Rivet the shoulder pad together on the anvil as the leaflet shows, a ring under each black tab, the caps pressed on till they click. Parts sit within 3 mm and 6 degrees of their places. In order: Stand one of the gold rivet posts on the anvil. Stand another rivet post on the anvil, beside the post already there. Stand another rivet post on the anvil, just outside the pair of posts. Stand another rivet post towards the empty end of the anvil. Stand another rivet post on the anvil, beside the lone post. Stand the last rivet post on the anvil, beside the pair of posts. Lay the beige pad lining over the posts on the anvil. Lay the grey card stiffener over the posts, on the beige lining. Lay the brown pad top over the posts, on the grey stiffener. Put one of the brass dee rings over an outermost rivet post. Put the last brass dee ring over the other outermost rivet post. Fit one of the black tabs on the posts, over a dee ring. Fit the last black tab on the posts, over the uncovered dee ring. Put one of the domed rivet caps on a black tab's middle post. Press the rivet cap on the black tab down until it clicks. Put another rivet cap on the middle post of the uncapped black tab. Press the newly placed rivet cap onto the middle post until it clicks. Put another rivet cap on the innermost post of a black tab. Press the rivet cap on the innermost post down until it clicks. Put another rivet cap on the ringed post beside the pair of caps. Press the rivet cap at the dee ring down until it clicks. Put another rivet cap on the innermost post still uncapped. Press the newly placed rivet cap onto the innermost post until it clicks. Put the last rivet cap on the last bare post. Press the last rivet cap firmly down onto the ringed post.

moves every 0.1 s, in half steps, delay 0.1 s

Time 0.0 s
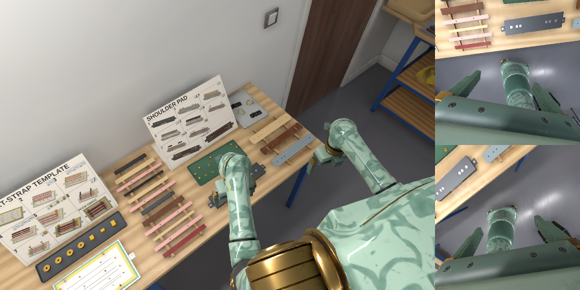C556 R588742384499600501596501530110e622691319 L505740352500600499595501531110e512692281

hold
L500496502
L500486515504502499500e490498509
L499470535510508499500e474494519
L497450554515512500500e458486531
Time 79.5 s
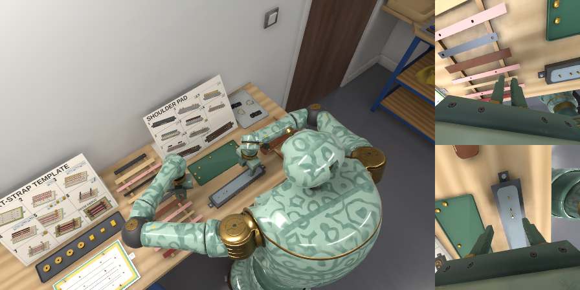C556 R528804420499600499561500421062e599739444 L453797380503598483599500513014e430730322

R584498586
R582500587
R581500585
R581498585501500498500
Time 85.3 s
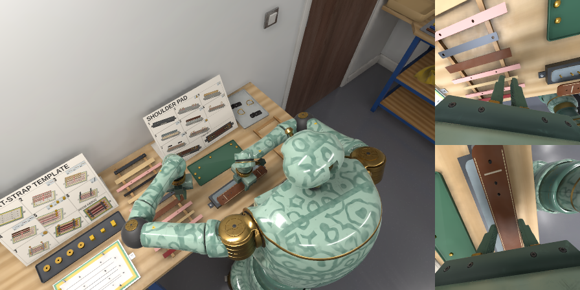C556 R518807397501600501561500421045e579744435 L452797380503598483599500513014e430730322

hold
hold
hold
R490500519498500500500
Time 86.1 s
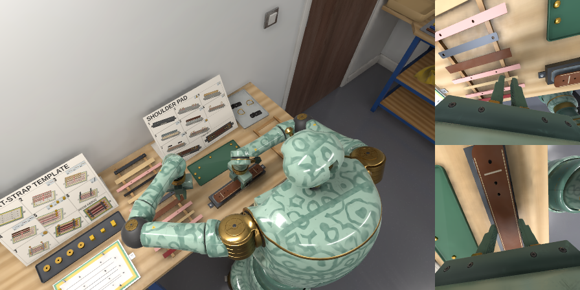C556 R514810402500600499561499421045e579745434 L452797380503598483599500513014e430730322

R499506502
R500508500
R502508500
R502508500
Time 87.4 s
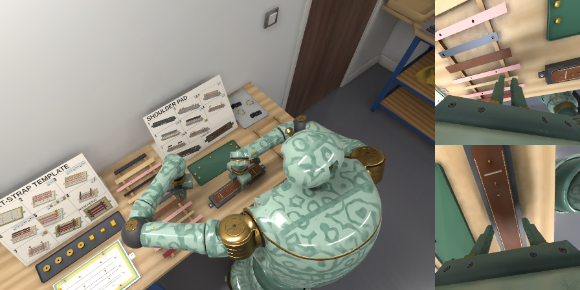C556 R514814403500600500561500421062e579747434 L452797380503598483599500513014e430730322

R500474500
R502464501
R507460502
R516464506500508500486
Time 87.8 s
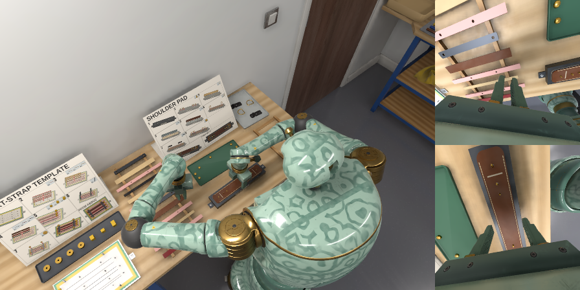C556 R514808403500600500561500421062e579744435 L452797380503598483599500513014e430730322

R528474514500524500500
R540482521500540498500e543506516
R554484528500552498500
R564486531500560500500
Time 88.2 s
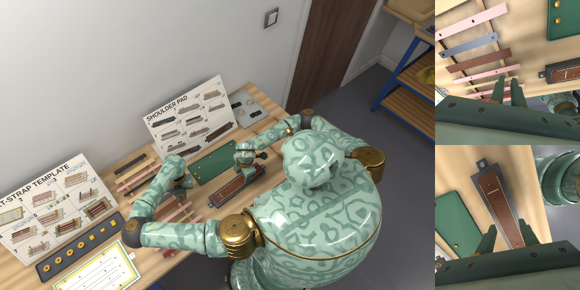C556 R522802408500600500538500407048e588743439 L452797380503598483599500513014e430729322

R568490534500564500500
R571490536500566498500e575494520
R571490536500566498500
R571490536500566500500
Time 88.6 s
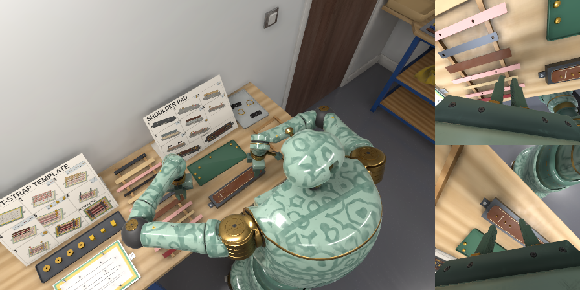C556 R537800416500600499490499400048e605743443 L452797380503598483599500513014e430730322

R573490535500566500500
R570490534501564498500
R566490533501560498500
R557492529500552498500
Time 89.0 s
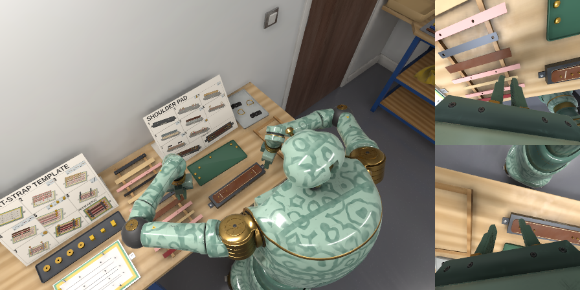C556 R552798423499600500446500416048e622744443 L452797380503598483599500513014e430730322

R547494523500542498500
R533496514500528500500
R514498507500514500500
hold
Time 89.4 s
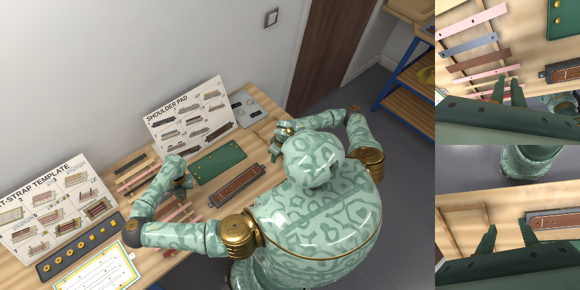C556 R559797427499600500428499431048e630744442 L453797380503598483599500513014e430730322

hold
hold
B501499503
B502497513
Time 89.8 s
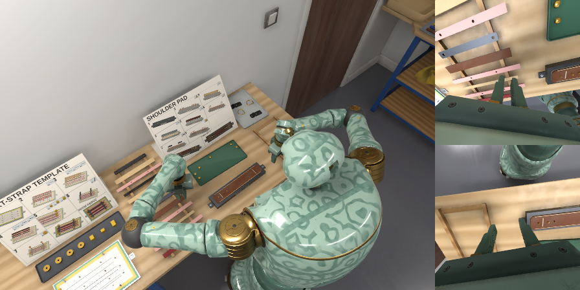C556 R559797427500600500428500431048e630744442 L452797380503598483599500513014e430730322

B505494528
B508491542
B510489554
B511487563
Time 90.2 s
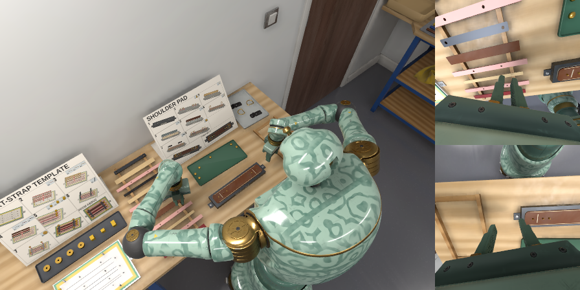C556 R551797429500600500435500424048e623744449 L450797373504598483597500523014e432730314

B513486570
B514485574
B514485575
B513485572
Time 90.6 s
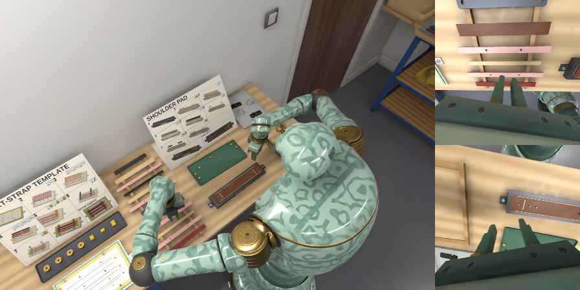C556 R533797432500600500452500412048e600744465 L445797355508598484591500542014e440730295

B512486565
B510488556
B508491545
B506494532
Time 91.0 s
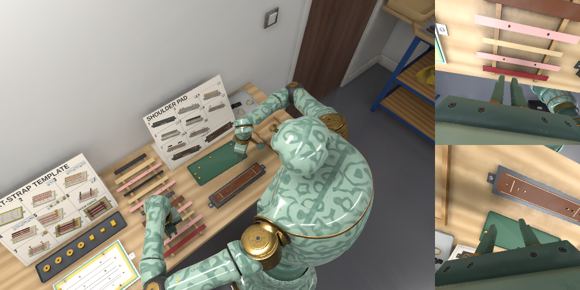C556 R516797430500600499471500404048e571744478 L445797338511598486580500559014e454730276

B503496517
hold
hold
hold
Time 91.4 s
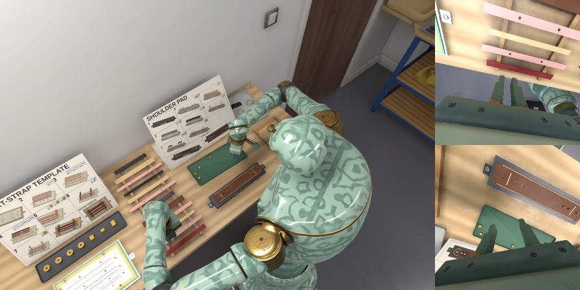C556 R513797430500600500474500404048e567744479 L446797336511598486579500562014e456730274

hold
R505500519500508500500
R511502543500518500500
R517504566500528500500
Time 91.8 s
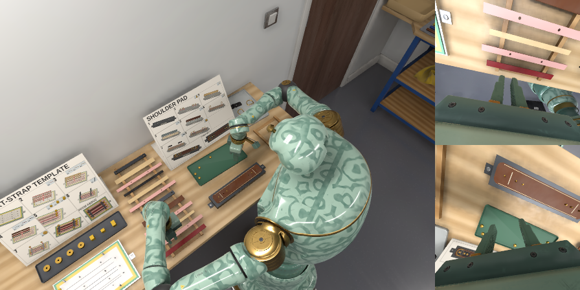C556 R514797433500600499470500405048e568743480 L446797336511598486579500562014e456730274

R522506585500534500500
R526506605500542500500
R527506617502548500500
R528506621502550500500
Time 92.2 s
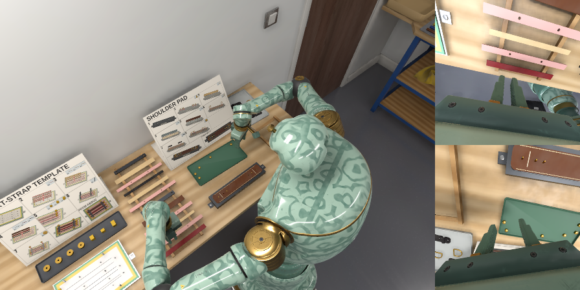C556 R518799452500600499445499417048e582741483 L446797336511598486579500562014e456730274

R528506621502550500500
R529506623502550500500
R529506623500550502500
R530506620500550502500
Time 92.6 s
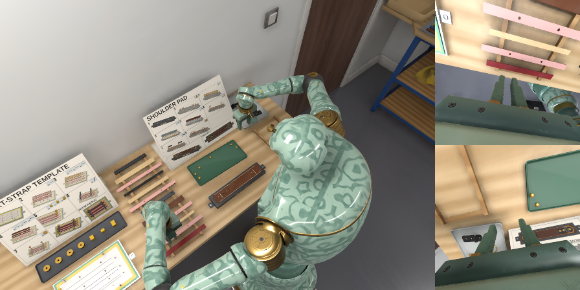C556 R524800478500600499418500443048e595737484 L446797336511598486579500562014e456730274

R530508620502550500500
R528508621502550500500
R528506621502548500500
R527508615502546500500
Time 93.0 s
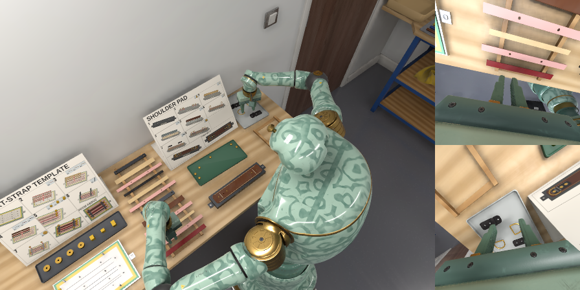C556 R530802504500600499403500477048e599736484 L446797336511598486579500562014e456730274

R525514605502544500500
R519526584502540500500
R513536561502532500500
R506538533502522500500
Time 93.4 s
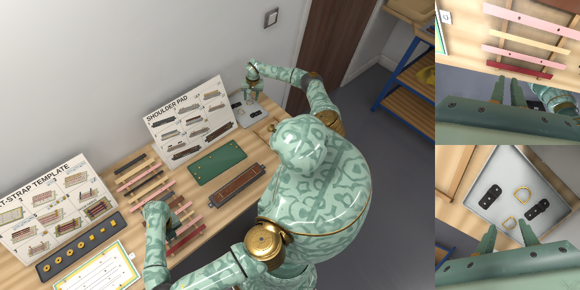C556 R535806525500600499400500508048e594737484 L446797336511598486579500562014e456730274

R501536512502512500500
R498522500
hold
R500500498
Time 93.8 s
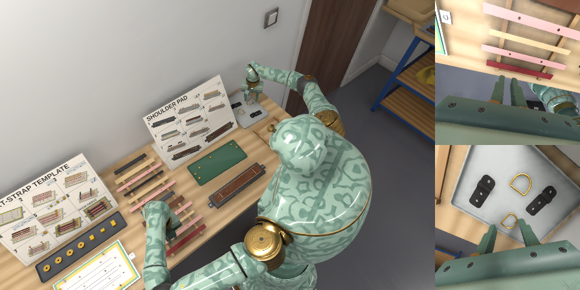C556 R535813528500600499401500516048e590741483 L446797336511598486579500562014e456730274

hold
R500502498
R495510495500492500500
R494520493500484502500
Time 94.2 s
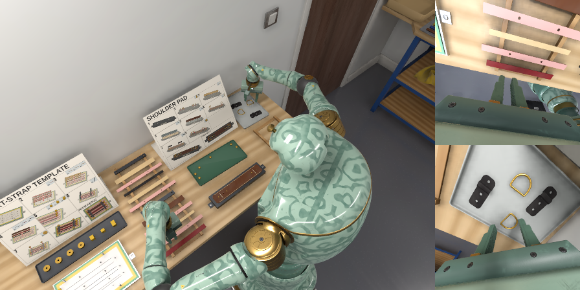C556 R535813528500600500401500515048e590741483 L446797336511598486579500562014e456730274

R497524495502486501500
R500522498
R500514500
R500508500
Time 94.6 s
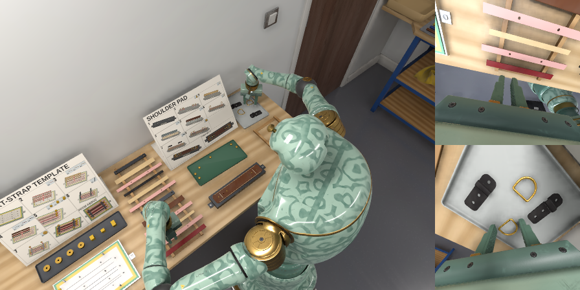C556 R534818527500600501400500507048e589743483 L446797336511598486579500562014e456730274

R500504500
hold
R500502500500500500460
R500502500500500500460
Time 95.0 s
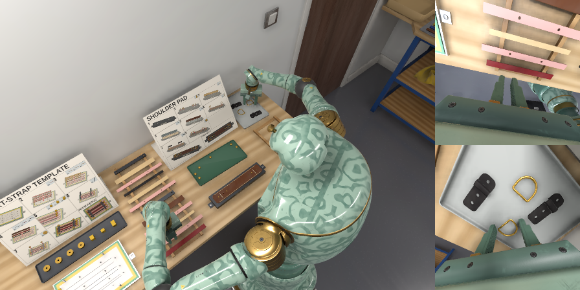C556 R534818527500600501400500507048e589743482 L446797336511598486579500562014e456730274

R500502498500500500460
R500502498500500500490
R500502498498500500490
R500502498498500500490
hold
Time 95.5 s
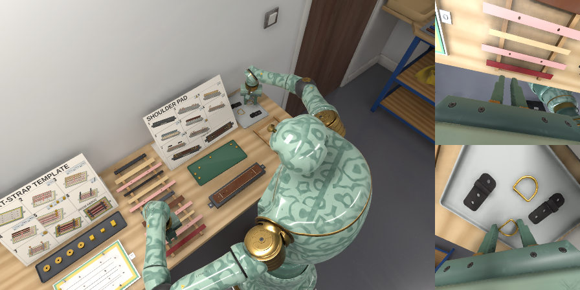C556 R534818527500600500400500507041e588743482 L446797336511598486579500562014e456730274

hold
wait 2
R500490498
R500478498
R500462500
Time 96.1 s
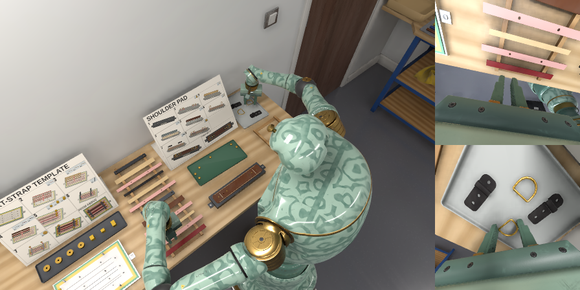C556 R534817527500600500400500507041e589743483 L446797336511598486579500562014e456730274

R502450500500496500500
R501432496500486500500
R494416485500476500500
R486420452500468500500
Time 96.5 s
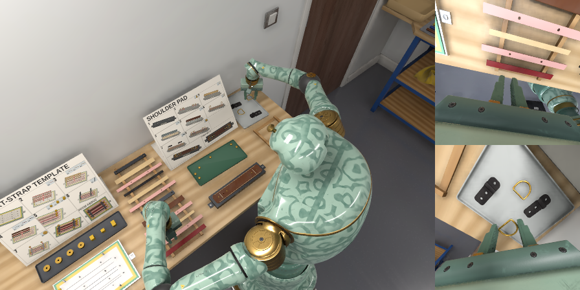C556 R534805526500600501400500501041e592738484 L446797336511598486579500562014e456730274

R475436418498464500500
R469462392498464499500
R464484383498462499500
R463498377498462499500
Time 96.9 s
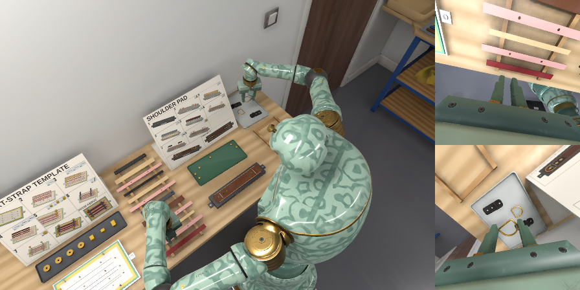C556 R528793505500600501404500471041e598732485 L446797336511598486579500562014e456730274

R462502375498462500500
R462502375498462500500
R462500375498462500500
R461500378498462500500
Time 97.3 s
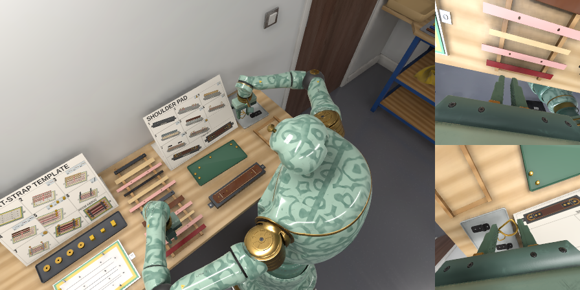C556 R521794483500600501414500449041e595734485 L446797336511598486579500562014e456730274

R463502377498462500500
R463500377500462500500
R463498377500462500500
R463500377498462499500
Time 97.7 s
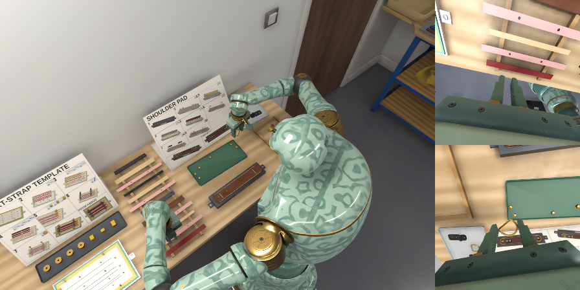C556 R513794457499600501431500427041e583738484 L446797336511598486579500562014e456730274

R463500377498462499500
R463500377498464500500
R463498379499464502500
R463500379498462500500e399498453
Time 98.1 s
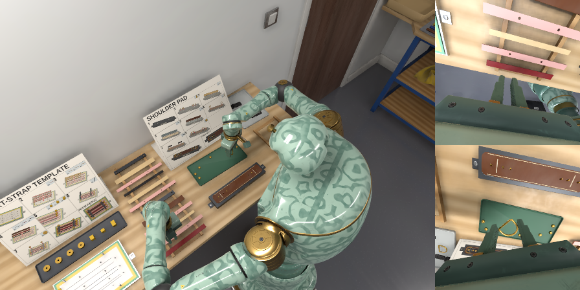C556 R506794431500600500454500411041e564742479 L446797336511598486579500562014e456730274

R463498379500462500500
R463498379500464500500
R463502379498464500500e408488428
R467514387498464500500
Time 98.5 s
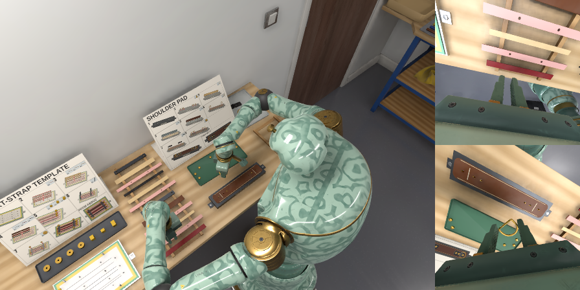C556 R497794402500600500484501401041e537741462 L446797336511598486579500562014e456730274

R471528402499466502500
R481548433499472502500
R489560466498478500500
R497556488498484500500
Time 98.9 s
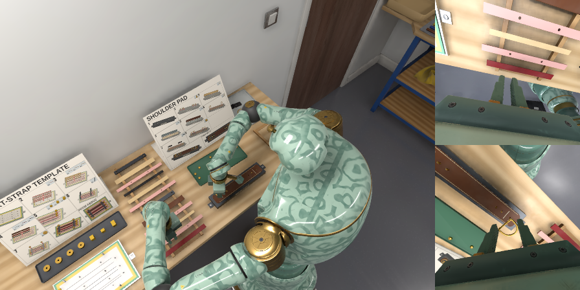C556 R493802387500600501503501400041e529742451 L446797336511598486579500562014e456730274

R500544500498490500500
R500524502e502506501
hold
hold
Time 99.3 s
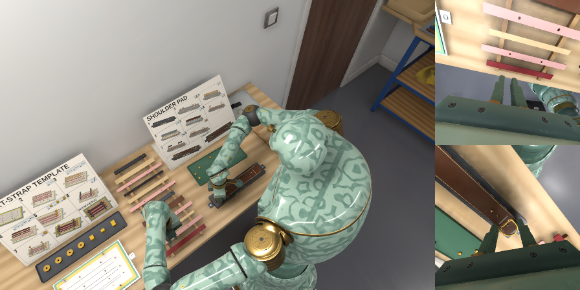C556 R492809386500600500510500400041e529746449 L446797336511598486579500562014e456730274

hold
R505504503500498502500
R507508504
R505512503
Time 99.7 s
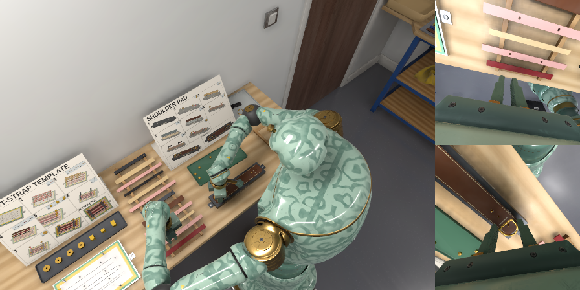C556 R493810386499600500511500401041e529746449 L446797336511598486579500562014e456730274

R502514501
R500512500
R500508500500500500510
hold
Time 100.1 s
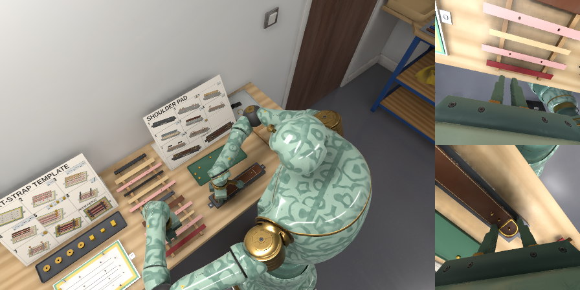C556 R493813387499600500510500401042e530748449 L446797336511598486579500562014e456730274

hold
hold
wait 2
R502490500
R502476500
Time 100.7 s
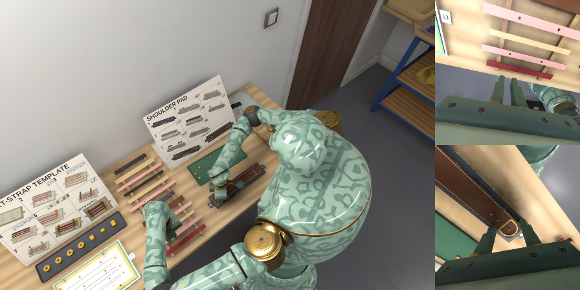C556 R493813387499600500511500401051e530748449 L446797336511598486579500562014e456730274

R500462500
R500452500500504500495
R500434500500514500500
R500416500500526500500
